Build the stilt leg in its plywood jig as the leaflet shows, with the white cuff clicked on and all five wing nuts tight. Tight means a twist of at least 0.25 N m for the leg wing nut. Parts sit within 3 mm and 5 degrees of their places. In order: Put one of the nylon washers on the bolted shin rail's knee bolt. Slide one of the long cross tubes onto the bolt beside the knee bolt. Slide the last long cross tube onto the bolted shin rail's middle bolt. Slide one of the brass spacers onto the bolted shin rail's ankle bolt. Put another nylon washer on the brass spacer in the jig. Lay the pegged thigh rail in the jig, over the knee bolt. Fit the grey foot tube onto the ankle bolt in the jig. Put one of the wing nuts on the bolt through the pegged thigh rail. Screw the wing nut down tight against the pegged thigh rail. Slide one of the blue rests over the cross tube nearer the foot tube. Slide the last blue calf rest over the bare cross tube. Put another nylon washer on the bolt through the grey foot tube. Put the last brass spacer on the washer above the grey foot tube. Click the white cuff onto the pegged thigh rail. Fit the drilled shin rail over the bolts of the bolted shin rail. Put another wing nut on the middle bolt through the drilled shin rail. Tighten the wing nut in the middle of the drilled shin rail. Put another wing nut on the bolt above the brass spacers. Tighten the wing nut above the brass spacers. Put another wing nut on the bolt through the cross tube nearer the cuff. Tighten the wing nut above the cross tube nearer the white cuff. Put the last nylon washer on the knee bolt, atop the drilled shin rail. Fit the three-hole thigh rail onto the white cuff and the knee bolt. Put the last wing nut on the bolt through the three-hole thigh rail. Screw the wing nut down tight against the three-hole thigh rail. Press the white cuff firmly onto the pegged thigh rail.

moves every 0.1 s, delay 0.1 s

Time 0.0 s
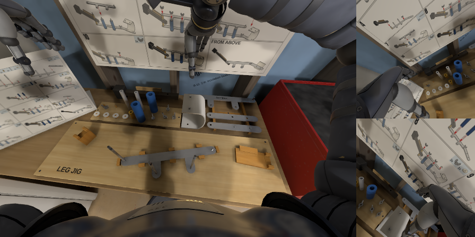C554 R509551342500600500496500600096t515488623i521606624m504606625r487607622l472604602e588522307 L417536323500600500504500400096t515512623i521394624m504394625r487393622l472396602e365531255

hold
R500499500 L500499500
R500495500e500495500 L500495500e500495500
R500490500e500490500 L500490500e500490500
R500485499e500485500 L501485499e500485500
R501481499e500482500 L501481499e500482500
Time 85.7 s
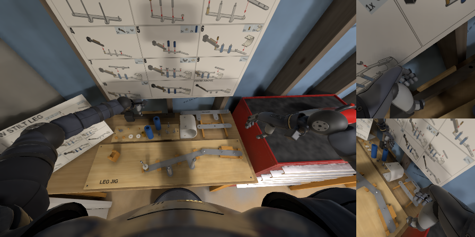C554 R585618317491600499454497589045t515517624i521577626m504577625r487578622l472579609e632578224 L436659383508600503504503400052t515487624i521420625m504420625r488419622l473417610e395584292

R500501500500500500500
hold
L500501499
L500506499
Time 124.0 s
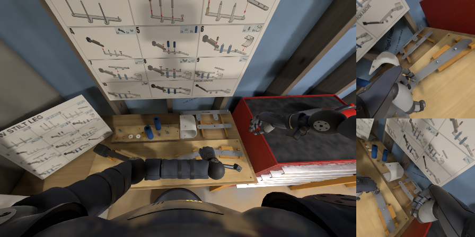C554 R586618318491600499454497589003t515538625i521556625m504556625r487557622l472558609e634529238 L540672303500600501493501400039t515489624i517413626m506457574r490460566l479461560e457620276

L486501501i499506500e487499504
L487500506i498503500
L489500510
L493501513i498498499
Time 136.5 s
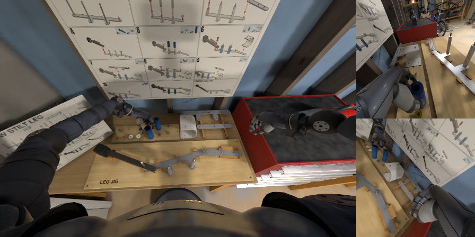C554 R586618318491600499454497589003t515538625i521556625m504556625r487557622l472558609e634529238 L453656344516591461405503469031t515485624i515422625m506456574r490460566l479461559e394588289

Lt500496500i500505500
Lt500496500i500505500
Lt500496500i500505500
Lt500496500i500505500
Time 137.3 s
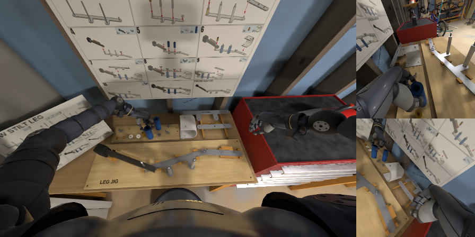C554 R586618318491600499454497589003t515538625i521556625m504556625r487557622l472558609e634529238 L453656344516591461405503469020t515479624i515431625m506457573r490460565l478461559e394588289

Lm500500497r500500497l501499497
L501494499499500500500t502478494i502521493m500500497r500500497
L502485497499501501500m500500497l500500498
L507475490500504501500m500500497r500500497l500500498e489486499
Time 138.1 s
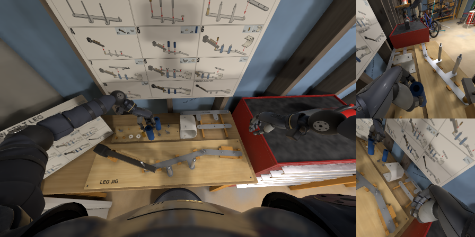C554 R586618318491600499454497588003t515538625i521556625m504556625r487557622l472558609e635529238 L460641334508591459402499479018t515477624i515431625m506456566r490460558l479460553e389582288

L528472462498512504500e499487505
L528472461499513504500t502479495m500499498r500499499l500499499e503487509
L528473461499513504500e506488511
L528474461499513504500
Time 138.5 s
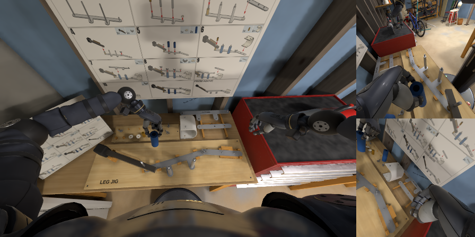C554 R586618318491600499454497589003t515538625i521556625m504556625r487557622l472558609e634529238 L471629317494591458400492498019t515477624i514431625m506456563r490459557l478459551e388576290

L529473460500513505500r500498499
L529474460500512505500
L529476460500511504500
L529480460500510503500
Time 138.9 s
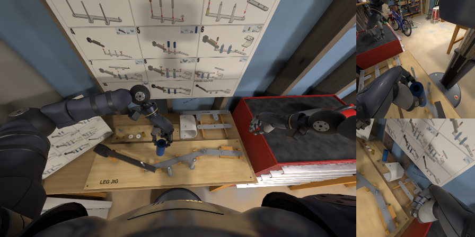C554 R586618318491600499454497589003t515538625i521556625m504556625r487557622l472558609e634529238 L483618300480590461402485516019t515477624i514431625m506455563r490457556l478458551e394572297

L527487461500509503500e526494518
L521497469500507502500e523497514
L513508480500505501500
L507511490500503501500
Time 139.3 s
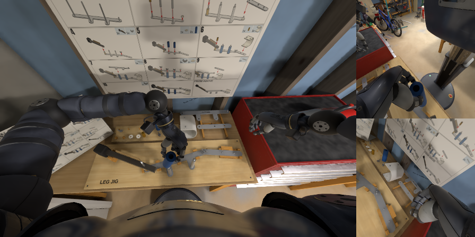C554 R586618318491600499454497589003t515538625i521556625m504556625r487557622l472558609e634529238 L493614285471589465406481528019t515477624i514431625m506455563r490457556l478458551e404570304

L502507497
hold
Lt501479494
hold
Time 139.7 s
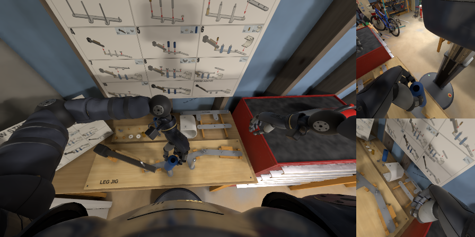C554 R586618318491600499454497589003t515538625i521556625m504556625r487557622l472558609e635529238 L494617284470589465407480530019t515477624i514431625m506455563r490457556l478458551e407571305

L500501500
L500503500
L500505500
L500505499
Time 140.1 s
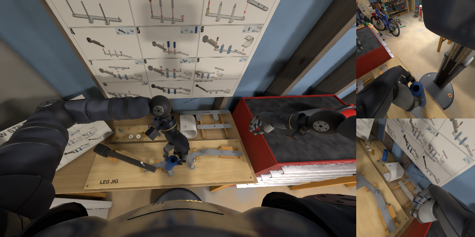C554 R586618318491600499454497589003t515538625i521556625m504556625r487557622l472558609e634529238 L494618284470589465407480530019t514477624i514431625m506455563r490457556l478458551e407572305

L500505499
L500506500501500499500
L500506500
L500505499
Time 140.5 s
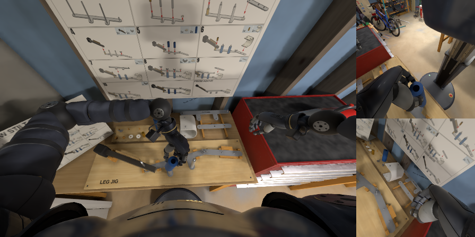C554 R586618318491600499454497589003t515538625i521556625m504556625r487557622l472558609e634529238 L494620284471589466406481530019t514477624i514431625m506455563r490457556l478458551e407573304

L500505499
L500505500
L500505500
L500505500
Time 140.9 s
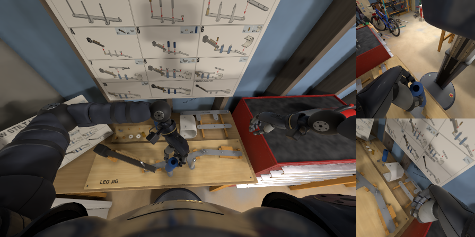C554 R586618318491600499454497589003t515538625i521556625m504556625r487557622l472558609e634529238 L494623283471589466406481530019t514477624i514431625m506455563r490457556l478458551e407575304

L500505500
L500504500
L499503500
L498502501500500498500
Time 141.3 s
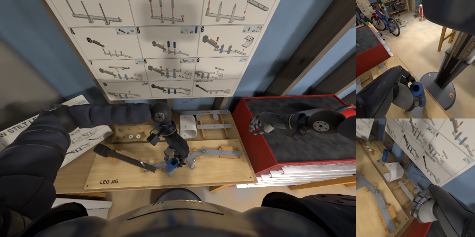C554 R586618318491600499454497589003t515538625i521556625m504556625r487557622l472558609e634529238 L494625283471589466406481530019t514477624i514431625m506455563r490457556l478458551e407576304

L496502501499500497500
L494501501498500495500
L494500502498500494500
L494500502498500494500
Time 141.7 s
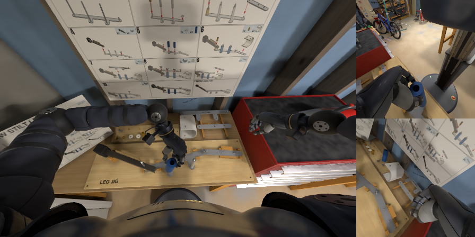C554 R586618318491600499454497589003t515538625i521556625m504556625r487557622l472558609e634529238 L492625284476590464406487530019t514477624i514431625m506455563r490457556l478458551e404577301

L493500502498500494500
L493501502498500494500
L494501502498500494500
L494501502498500494500
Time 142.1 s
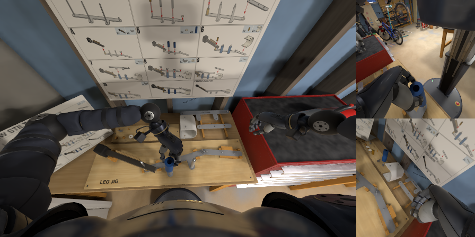C554 R586618318491600499454497589003t515538625i521556625m504556625r487557622l472558609e634529238 L490626285484591461405496530019t514477624i514431625m506455563r490457556l478458551e399579297

L495502501499500495500
L496504500499500497500
L498503500
L500501500500500499500
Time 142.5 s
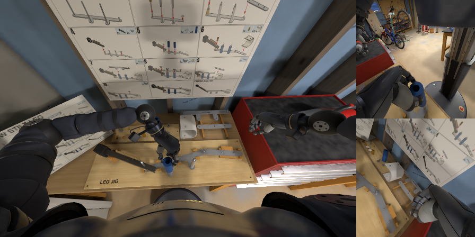C554 R586618318491600499454497589003t515538625i521556625m504556625r487557622l472558609e635529238 L488627285490591460405503530019t514477624i514431625m506455563r490457556l478458551e395581294

hold
hold
L500509500
L500521500
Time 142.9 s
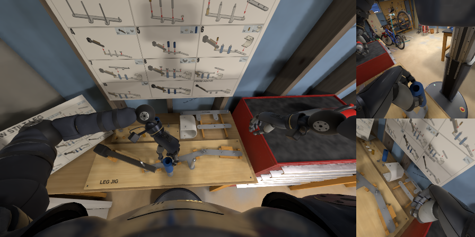C554 R586618318491600499454497589003t515538625i521556625m504556625r487557622l472558609e634529238 L488627285491591460405504530019t514477624i514431625m506455563r490457556l478458551e395581293

L500531500t500479494i504522493e504511497
L500538500e505513496
L499539500
L499537500
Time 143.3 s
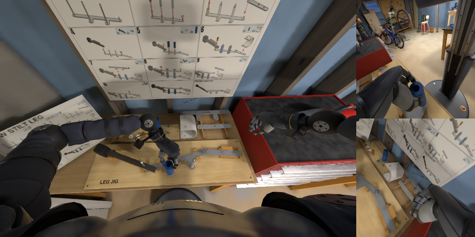C554 R586618318491600499454497589003t515538625i521556625m504556625r487557622l472558609e634529238 L488642285490591459405504530019t513477624i515431625m506455563r490457556l478458551e396586292

L500530500
L500521500t503479495
L500510500
hold
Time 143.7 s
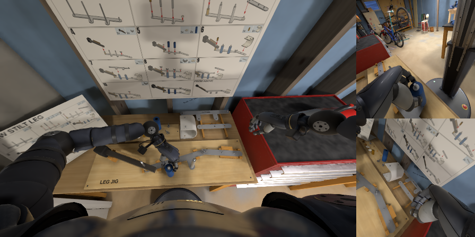C554 R586618318491600499454497589003t515538625i521556625m504556625r487557622l472558609e634529238 L488653285491591460405504530019t513477624i516431625m506455563r490457556l478458551e398592290

hold
hold
Lt502489498i501511497
Lt500500499i500501500
Lt500501500i500498500
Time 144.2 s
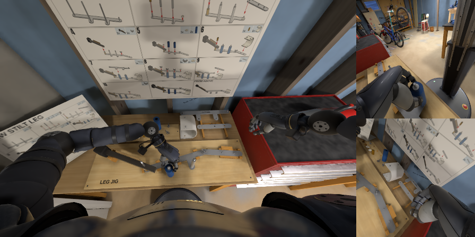C554 R586618318491600499454497589003t515538625i521556625m504556625r487557622l472558609e634529238 L488653285491591460405504530020t513478624i515431625m506455563r490457556l478458551e398593289

Lt499502500i500497500
Lt500503500i500497500
L500500500t500507500i500493500m500501503r500501502l500501501
Lt501509500i500490500m500501506r500503503l500500503
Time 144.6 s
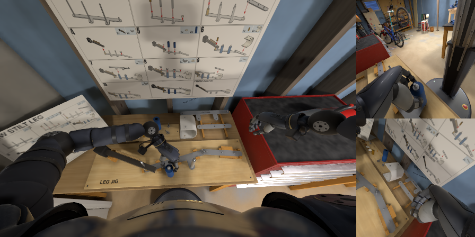C554 R586618318491600499454497589003t515538625i521556625m504556625r487557622l472558609e634529238 L488653285491591460405504530025t513481624i515427625m506455563r490457556l478458551e398593289

Lt502506500m500500507r500502506l500501503
Lm500500506r500501504l501502506
Lm500500505
Lm500500504r500500502
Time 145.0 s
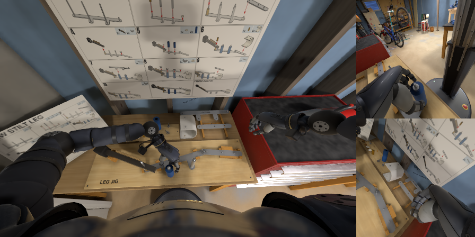C554 R586618318491600499454497589003t515538625i521556625m504556625r487557622l472558609e634529238 L488653285491591460405504530036t515488624i515418625m506456571r490460562l479460556e398593289

Ll500500502
Lr500500502
Lr500500502
L499494502r500500502
L498485505500498500500r500500502
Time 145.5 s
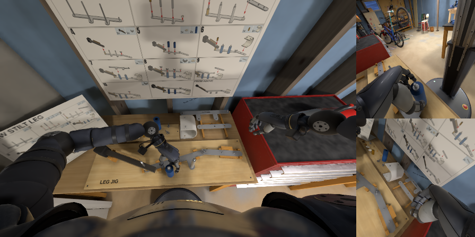C554 R586618318491600499454497589003t515538625i521556625m504556625r487557622l472558609e634529238 L488653285491591460405504530036t515489624i515418625m506456574r490460564l478461559e399593289

L495479514500496500500
L491478527500493500500
L487480540499490500500e491484503
L484483547499488500500
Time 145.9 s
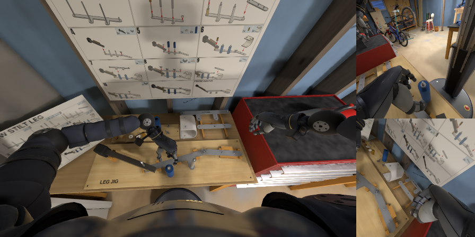C554 R586618318491600499454497589003t515538625i521556625m504556625r487557622l472558609e634529238 L486645294494591459403504522036t515489624i515418625m506456574r490460566l479461559e396589290

L483486550500487500500
L482489550500486500500
L482490550500485500500
L483491550500485500500e500491505
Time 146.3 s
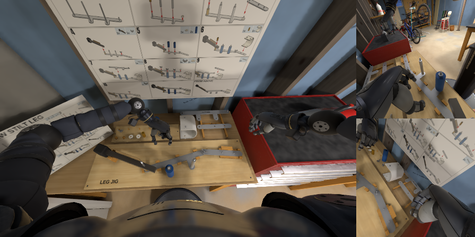C554 R586618318491600499454497589003t515538625i521556625m504556625r487557622l472558609e634529238 L479639316503591458400504502036t515489624i515418625m506456574r490460566l479461559e393584291

L483493551500485501500e503490508
L483496551500485501500
L483501551500486500500
L483507550500486500500
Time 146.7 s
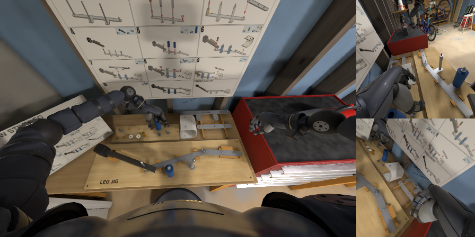C554 R586618318491600499454497589003t515538625i521556625m504556625r487557622l472558609e634529238 L472636338512590459402503479036t515489624i515418625m506456574r490460566l479461559e394581293

L484514545501488500500
L486522539501490500500
L490524530501492500500
L494522520500494501500
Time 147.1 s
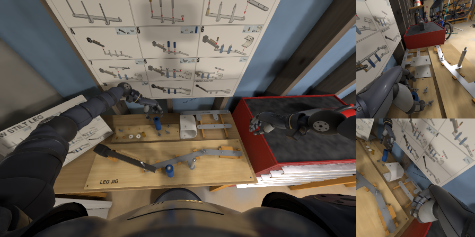C554 R586618318491600499454497589003t515538625i521556625m504556625r487557622l472558609e634529238 L465643357519590461407504463036t515489624i515418625m506456574r490460566l479461559e403583298

L497515511500496501500
L499507504
hold
hold
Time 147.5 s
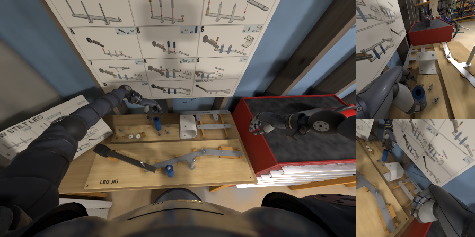C554 R586618318491600499454497589003t515538625i521556625m504556625r487557622l472558609e634529238 L464648361521590462409503459036t515489624i515418625m506456574r490460566l479461559e408585300

hold
L500509500501500500500e502500501
L500517500
L500519500
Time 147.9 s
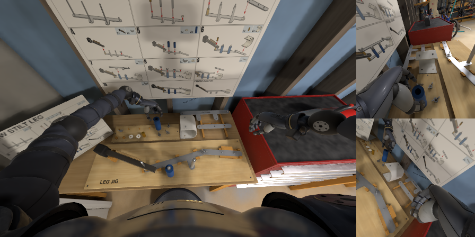C554 R586618318491600499454497589003t515538625i521556625m504556625r487557622l472558609e634529238 L464651361520591463409504459036t515489624i515418625m506456574r490460566l479461559e409586300

L500516499
L500509499
hold
hold
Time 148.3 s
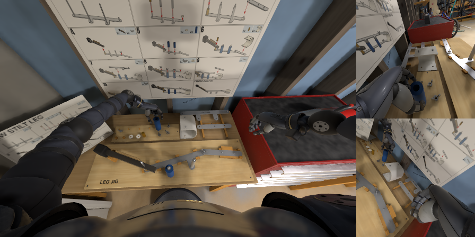C554 R586618318491600499454497589003t515538625i521556625m504556625r487557622l472558609e634529238 L464656361521591463409504459036t515489624i515418625m506456574r490460566l479461559e412588300

L500500500t500496500i500504500
Lt500495500i500505500
Lt500495500i500505500
Lt500496500i500505500
Lt500496500i500505500
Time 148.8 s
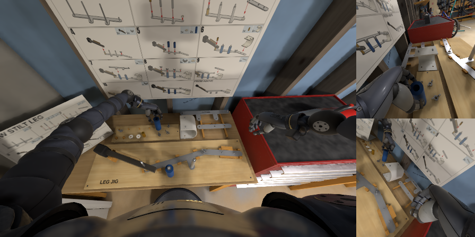C554 R586618318491600499454497589003t515538625i521556625m504556625r487557622l472558609e634529238 L464656361520591463409504459029t515484624i515423625m506456574r490460566l479461559e412588300

Li500505500
Lt500497500i500505500
Lt500497500i500505500
Lt500496500i500505500
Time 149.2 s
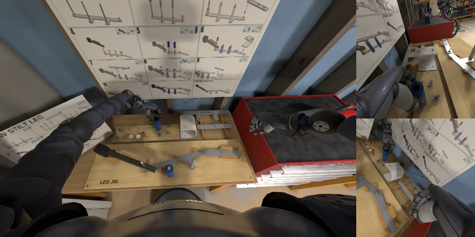C554 R586618318491600499454497589003t515538625i521556625m504556625r487557622l472558609e634529238 L464656361520591463409504459022t515480624i516429626m506456574r490460566l479461559e412588300

Lt500500501i500501500
Lt500492499i500508498m500500499r500500499l500500499
Lt501484496i502516495m500500497r500500497l501500497
L500498500t502478494i503521493
L501490499500501501500i503520494m500500497r500500497l501499497
L502478498500502501500t502478494i503521494m500500497r500500497
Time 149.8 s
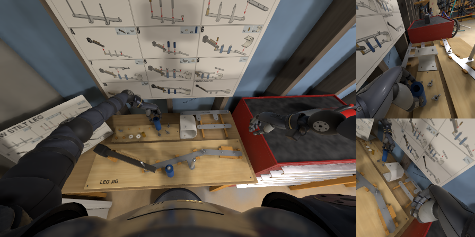C554 R586618318491600499454497589003t515538625i521556625m504556625r487557622l472558609e634529238 L464656361520591463409504459019t515478624i516432625m506456571r491460563l479461557e412588300

L504466495500503501500i502521494m500500497l500500498
L506457493499504501500m500500497r499500497l500500498
L508451492499505502500e486475504
L510448490499506502500t502479495m500500497r500499497l500499498e488473505
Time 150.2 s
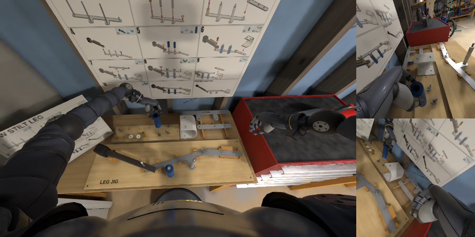C554 R586618318491600499454497588003t515538625i521556625m504556625r487557622l472558609e635529238 L466643359517591462407502463019t515477624i515431625m506456568r490460560l479460554e406583300

L514449487498506502500e491475504
L518453482498507503500m500500497r500499498l500499498
L523458476499507503500
L527464471499508503500
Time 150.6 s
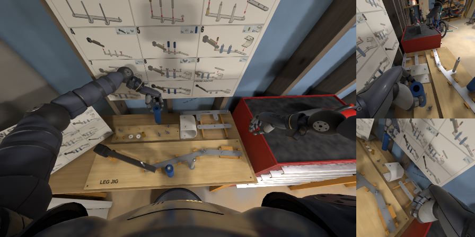C554 R586618318491600499454497589003t515538625i521556625m504556625r487557622l472558609e634529238 L471621353510591459404497471019t515478624i515432625m506456565r490459557l479459552e402572302

L531473467499508503500m500499499r500499499
L535482464499508503500
L537491461498508503500e510493507
L537496461499508503500
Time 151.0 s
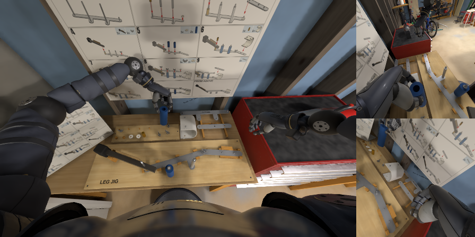C554 R586618318491600499454497588003t515538625i521556625m504556625r487557622l472558609e635529238 L484609339500591458402492483019t515478624i515432625m506455563r490458556l478459551e403567304

L537499460499507503500
L537501460499507503500
L537502460500507503500
L538502460500507502500e527497511
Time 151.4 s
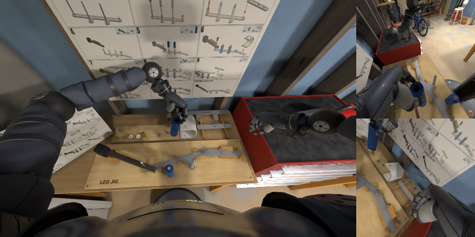C554 R586618318491600499454497589003t515538625i521556625m504556625r487557622l472558609e634529238 L500608322491590457401487494019t515478624i515432625m506455563r490458556l478459551e410565308

L538503460500507502500
L536505461500506502500
L533509464500505502500
L529513469500504502500
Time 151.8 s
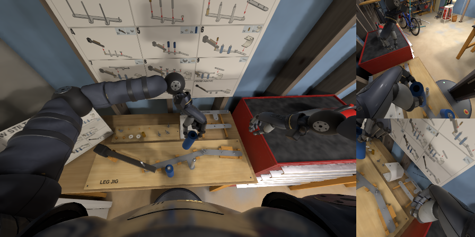C554 R586618318491600499454497589003t515538625i521556625m504556625r487557622l472558609e634529238 L516610304483590459402483505019t515478624i515432625m506455563r490458556l478459551e422565312

L520515478500503501500
L511515487500502501500
L504509495500501500500
hold
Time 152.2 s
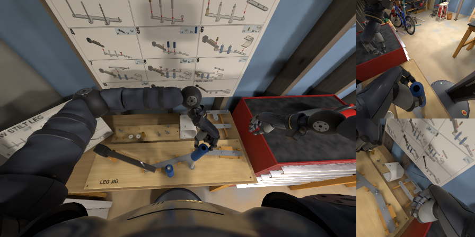C554 R586618318491600499454497589003t515538625i521556625m504556625r487557622l472558609e634529238 L525616295478589460402480509019t515478624i515432625m506455563r490458556l478459551e432568313

L499501500
hold
hold
L500499500
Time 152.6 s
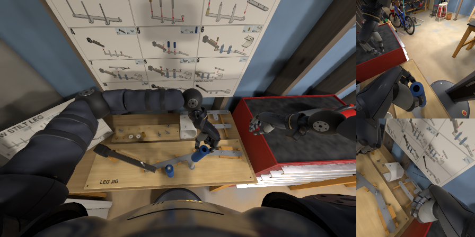C554 R586618318491600499454497589003t515538625i521556625m504556625r487557622l472558609e634529238 L525617294479589460402481510019t515478624i515432625m506455563r490458556l478459551e433569313

L500500500
L500503500
L500505500e500500500
L500506500e500500500
L501505500e501500500
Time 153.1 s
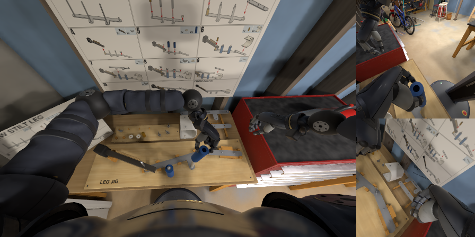C554 R586618318491600499454497589003t515538625i521556625m504556625r487557622l472558609e634529238 L525618294478589460402481510019t515478624i515432625m506455563r490458556l478459551e433569313

L501505499t501479494r499499499
L500505500
L500506500
L500506500500500501500
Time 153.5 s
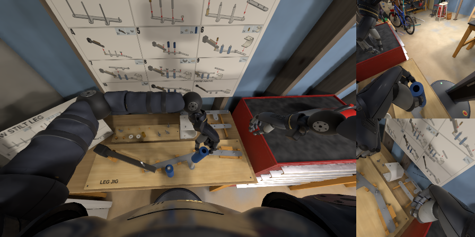C554 R586619318491600499454497589003t515538625i521556625m504556625r487557622l472558609e634529238 L525621294479589460402481510019t514478624i515432625m506455563r490457556l478459551e433570313

L500505499
L500505499
L500505499
L500504500
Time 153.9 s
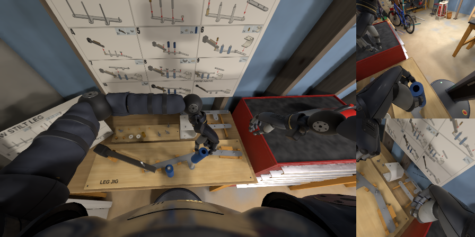C554 R586619318491600499454497589003t515538625i521556625m504556625r487557622l472558609e634529238 L526623294478589460403480510019t514478624i515432625m506455563r490457556l478459551e434571313

L500503500
L499503500501500499500
L497502500500500498500
L495501501500500496500
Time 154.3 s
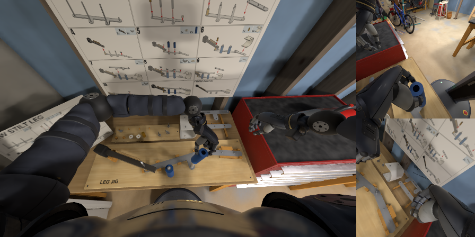C554 R586619318491600499454497589003t515538625i521556625m504556625r487557622l472558609e634529238 L526625294478589460402480510019t514478624i515432625m506455563r490457556l478459551e433572312

L493501501500500494500
L492501501499500494500
L492502500499500494500
L492503500500500493500
